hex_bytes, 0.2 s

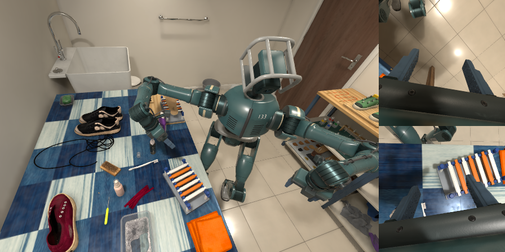R -36 619 537, 56 83 7, 43 -22 -88, 80. L 491 606 308, 16 97 20, 78 0 -63, 77. Base. Camera 1594, 7 69 72, 100 -10 0

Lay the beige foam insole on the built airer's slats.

done
